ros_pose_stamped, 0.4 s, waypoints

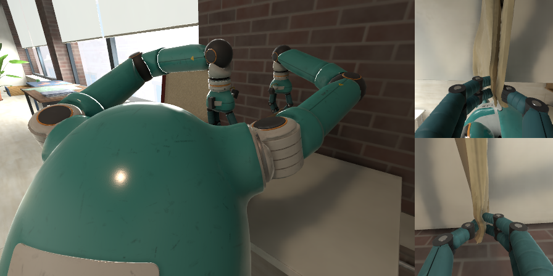R 605 -344 321, 15 -12 -98, 57 82 -1, 1, tips 0 -12 145, 12 5 146, -12 7 146. L 278 -116 320, 10 -5 -99, -58 -81 -2, 0, tips 0 26 144, 12 9 142, -12 10 141. Base. Camera -293 -160 552, 91 14 -38, 15 -99 0
right_pose: {position: {x: 0.6055, y: -0.3436, z: 0.3215}, orientation: {x: 0.299, y: 0.950, z: -0.034, w: 0.090}}
right_gripper: {position: 0.0012}
right_thumb: {thumb_x: 0.0000, thumb_y: -0.0124, thumb_z: 0.1454}
right_index: {index_x: 0.0115, index_y: 0.0053, index_z: 0.1464}
right_middle: {middle_x: -0.0115, middle_y: 0.0066, middle_z: 0.1464}
left_pose: {position: {x: 0.2778, y: -0.1158, z: 0.3205}, orientation: {x: 0.951, y: -0.305, z: 0.053, w: 0.008}}
left_gripper: {position: 0.0000}
left_thumb: {thumb_x: 0.0000, thumb_y: 0.0259, thumb_z: 0.1436}
left_index: {index_x: 0.0115, index_y: 0.0086, index_z: 0.1425}
left_middle: {middle_x: -0.0115, middle_y: 0.0098, middle_z: 0.1415}
base: {forward: 0.0000, left: 0.0000, turn_left: 0.000}

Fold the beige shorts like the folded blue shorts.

right_pose: {position: {x: 0.6045, y: -0.3470, z: 0.3674}, orientation: {x: 0.299, y: 0.947, z: -0.041, w: 0.111}}
right_gripper: {position: 0.0000}
right_thumb: {thumb_x: 0.0000, thumb_y: 0.0103, thumb_z: 0.1336}
right_index: {index_x: 0.0115, index_y: -0.0115, index_z: 0.1380}
right_middle: {middle_x: -0.0115, middle_y: -0.0105, middle_z: 0.1383}
left_pose: {position: {x: 0.2795, y: -0.1102, z: 0.3671}, orientation: {x: 0.950, y: -0.304, z: 0.064, w: 0.011}}
left_thumb: {thumb_x: 0.0000, thumb_y: 0.0129, thumb_z: 0.1395}
left_index: {index_x: 0.0115, index_y: 0.0153, index_z: 0.1377}
left_middle: {middle_x: -0.0115, middle_y: 0.0162, middle_z: 0.1374}
